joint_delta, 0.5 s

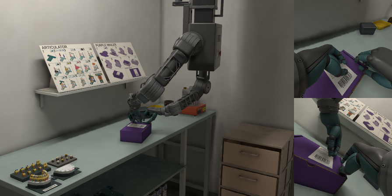R joints -1 19 -69 96 112 71 -82, 369 -15 91, 57 -4 -82, 82 -8 57, 4, tips 14 34 124, 16 62 125, 6 43 74, -10 40 66. L joints 30 41 -72 100 48 -37 40, 403 34 99, -32 -37 -87, -89 44 14, 24, tips 15 -31 125, 23 -63 125, 7 -78 129, -10 -40 66. Torso joints 588. Base. Camera -300 1972 671, 31 -93 -20, -95 -32 0

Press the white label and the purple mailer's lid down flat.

R500497498488497499507525t504475503i500500500m500500500r500500500 L455581500572490522508493t500500500i500500500m499515497r500500500 T499 B500500500
